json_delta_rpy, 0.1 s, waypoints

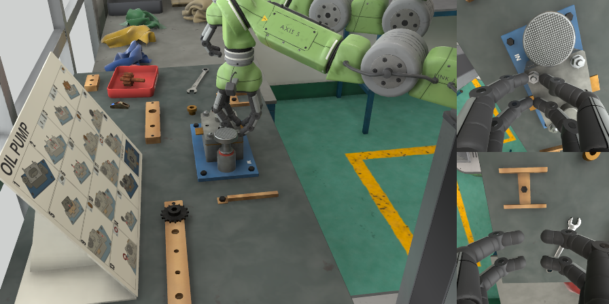R 445 -432 110, 0 0 -100, 100 1 0, 18, tips 18 -17 131, 18 17 130, -18 17 130, -18 -17 130. L 453 -80 84, 0 0 -100, 93 -37 0, 12, tips 19 15 146, 18 -13 147, -18 -7 147, -18 8 147. Base. Camera 584 834 606, -10 -84 -54, -99 12 -2

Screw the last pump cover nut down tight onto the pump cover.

{"right": {"position": {"x": 0.0, "y": -0.2, "z": 0.3}, "thumb": {"thumb_x": 0.0, "thumb_y": -0.3, "thumb_z": -0.1}, "index": {"index_x": 0.0, "index_y": -0.5, "index_z": 0.0}, "middle": {"middle_x": 0.0, "middle_y": -0.5, "middle_z": 0.2}, "ring": {"ring_x": 0.0, "ring_y": 0.5, "ring_z": 0.0}}, "left": {"position": {"x": 0.4, "y": 0.4, "z": 0.0}, "rotation": {"roll": -0.1, "pitch": -0.1, "yaw": 0.8}, "grip": 0.00, "thumb": {"thumb_x": 0.0, "thumb_y": -29.2, "thumb_z": -16.4}, "index": {"index_x": 0.0, "index_y": 39.8, "index_z": -26.2}, "middle": {"middle_x": 0.0, "middle_y": 38.6, "middle_z": -29.1}, "ring": {"ring_x": 0.0, "ring_y": -37.9, "ring_z": -28.1}}, "base": {"forward": 0.1, "left": 0.1, "turn_left": 0.0}}
